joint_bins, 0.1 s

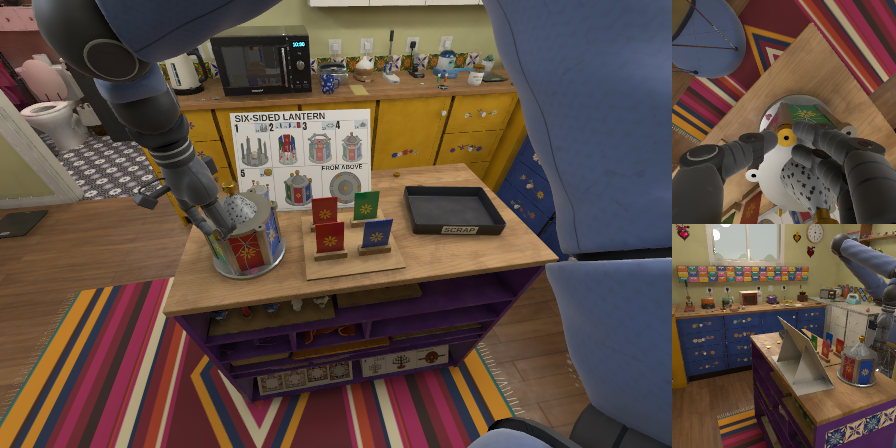R joints 127 4 -105 115 -68 23 161, 571 155 171, 11 -4 -99, 76 64 6, 15, tips 0 -18 174, 15 19 176, -15 20 176. Torso joints 573. Camera 137 -17 554, 72 -13 -68, -18 -98 0

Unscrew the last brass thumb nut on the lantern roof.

128 128 128 128 128 128 128 47 128 127 128 128 129 128 128 128 128 128
